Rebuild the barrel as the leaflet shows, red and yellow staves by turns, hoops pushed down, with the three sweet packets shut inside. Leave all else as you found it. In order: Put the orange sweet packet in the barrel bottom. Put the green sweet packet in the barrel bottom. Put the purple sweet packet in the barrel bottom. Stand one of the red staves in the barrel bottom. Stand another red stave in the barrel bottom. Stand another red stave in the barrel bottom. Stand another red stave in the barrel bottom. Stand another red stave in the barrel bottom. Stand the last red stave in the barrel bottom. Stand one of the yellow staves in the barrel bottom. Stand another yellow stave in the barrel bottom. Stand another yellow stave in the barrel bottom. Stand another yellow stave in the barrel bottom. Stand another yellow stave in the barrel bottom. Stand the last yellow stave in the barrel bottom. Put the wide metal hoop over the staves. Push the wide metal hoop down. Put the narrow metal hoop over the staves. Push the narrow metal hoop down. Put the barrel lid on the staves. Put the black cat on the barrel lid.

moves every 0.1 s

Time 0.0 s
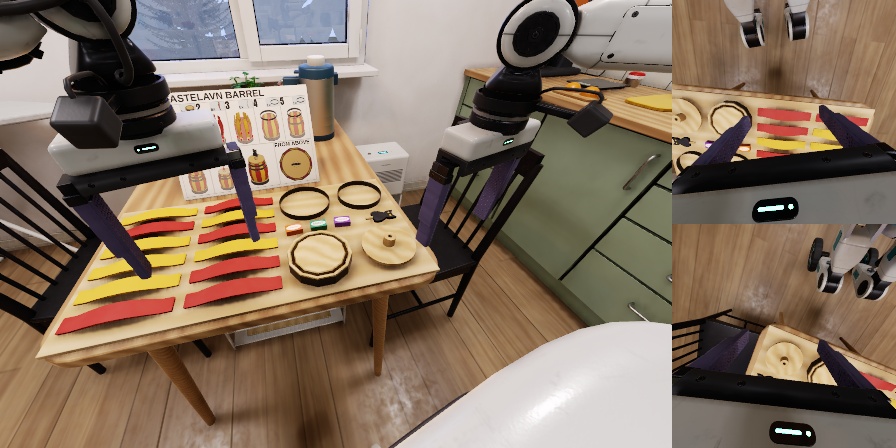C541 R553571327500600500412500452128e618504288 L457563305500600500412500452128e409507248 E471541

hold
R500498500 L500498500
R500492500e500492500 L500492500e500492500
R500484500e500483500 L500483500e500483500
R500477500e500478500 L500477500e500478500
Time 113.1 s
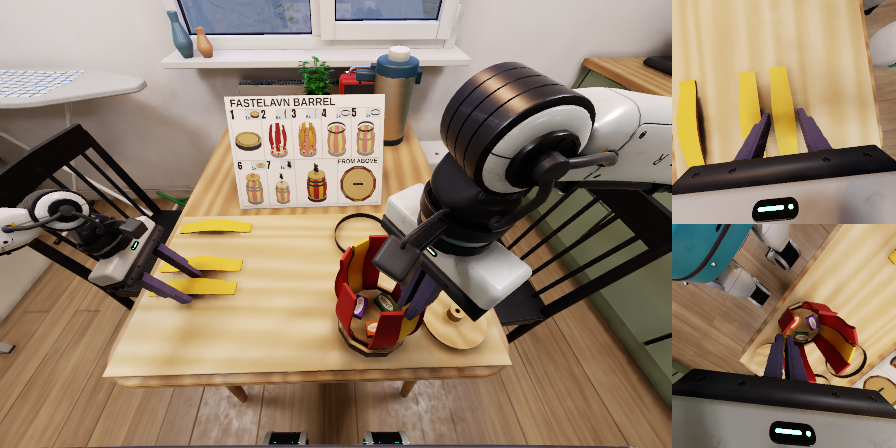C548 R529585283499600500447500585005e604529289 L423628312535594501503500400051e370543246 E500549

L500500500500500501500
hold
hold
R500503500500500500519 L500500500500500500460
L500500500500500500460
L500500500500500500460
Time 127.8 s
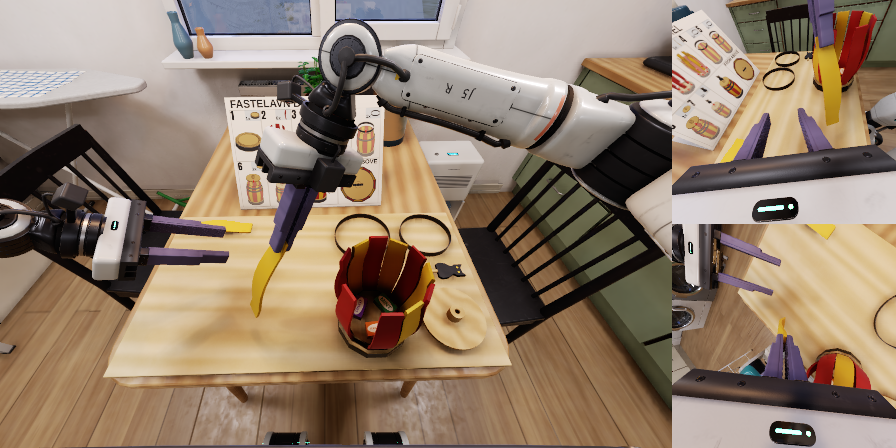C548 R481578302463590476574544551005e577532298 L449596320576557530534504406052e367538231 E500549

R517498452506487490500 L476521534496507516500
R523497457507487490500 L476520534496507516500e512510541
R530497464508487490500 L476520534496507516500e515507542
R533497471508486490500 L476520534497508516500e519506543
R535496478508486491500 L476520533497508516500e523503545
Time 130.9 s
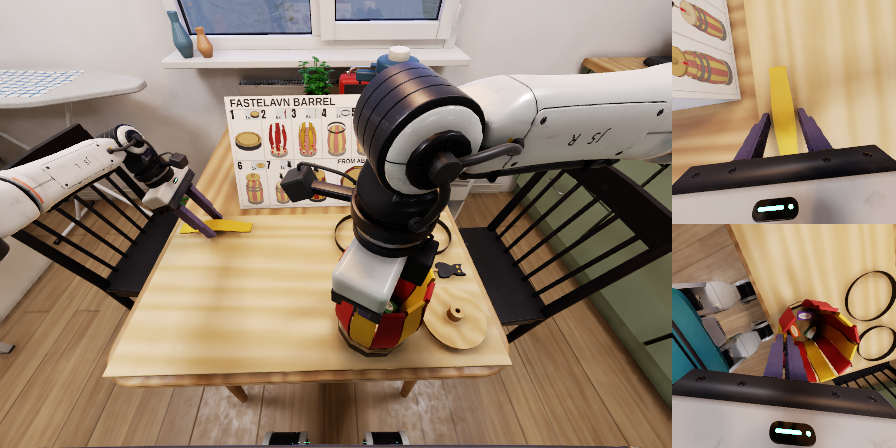C548 R515584282500600500547500588005e589522295 L421628357534594501503500400052e399549283 E500549

L500500500500500500460
L500500501500500500460
L500500501500500500460
L501500500500500500490
R500499500 L500500500500500500490
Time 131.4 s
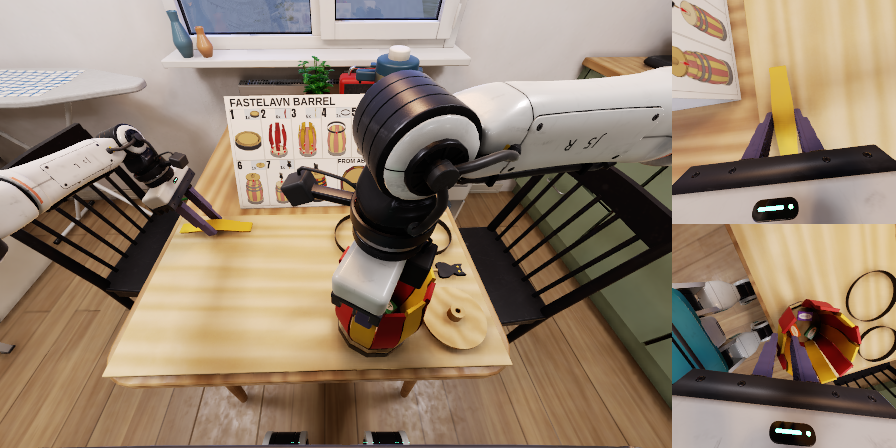C548 R515585282500600500547500588024e589522295 L421627357534594501503500400038e399549283 E500549

R500497500 L500498500500500500490
R500486500 L500487500
R499475501500501501506 L502474498500500499500
R493473505499505504500e502485496 L510468489500500494500
R487477509498510507500 L519468478500500489500
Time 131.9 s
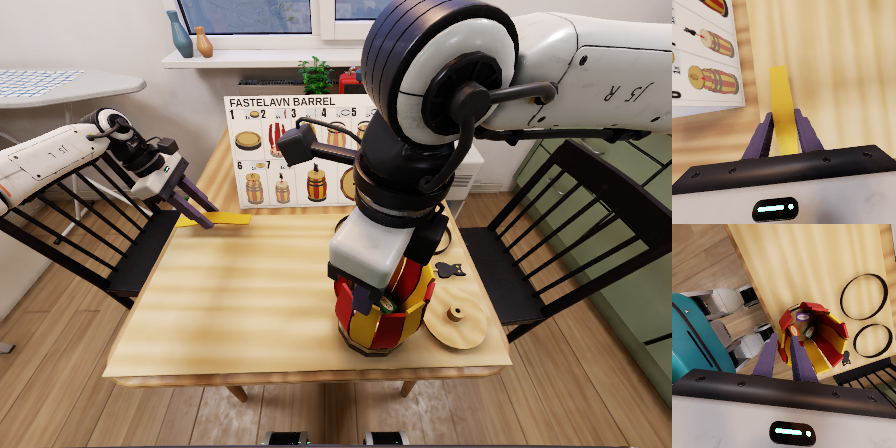C548 R513575284495600499552503585024e589517294 L424616354539592502504500400038e394545280 E500549

R485484512497513508500 L525474470500500485500
R484490513497514509500 L528479466500501482500
R484493513497514510500 L530481465500501481500
R484493513497514510500 L530481465500500482500
R483493514497514510500 L530481465500500482500
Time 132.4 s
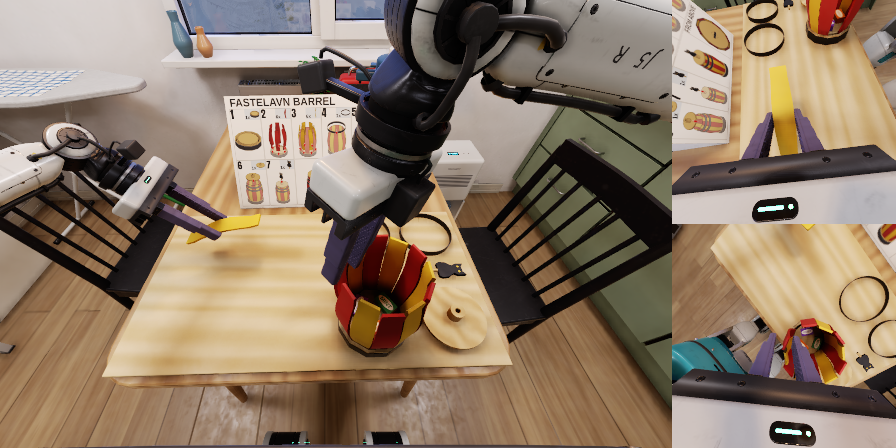C548 R504570291477597496571519568030e593518293 L440604335566575503504501400038e379546263 E500549

R483493514497514510500 L530481465500500481500
R484495514497514510500 L529481466500500481500e486500473
R484497513496514510500 L529480465500501482500e488497475
R484499513495513509500 L529480465500501482500
R484500513494512509500 L527481467500500482500
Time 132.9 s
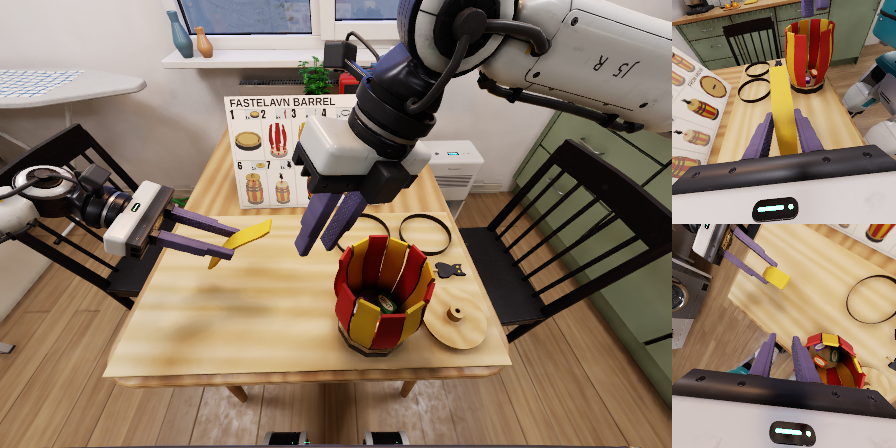C548 R494568298459591497581538545030e595523292 L456594316587549503503500400038e371546247 E500549

R484502513493512510500 L522483473500500485500
R484503513493513510500 L516488480500500489500
R484504513492512510500 L508494490
R484504513492512510500 L502498497
R485503514493512509500
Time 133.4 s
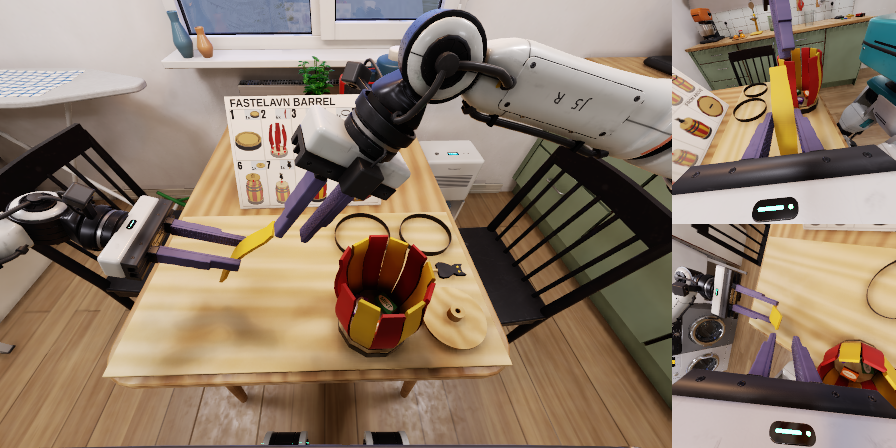C548 R486570305442581495580558518030e596531292 L462589309593538503504500400038e369546240 E500549

R485503513493512509500
R487502510494510508500
R491501508496507506500
R496501505498504503500
hold
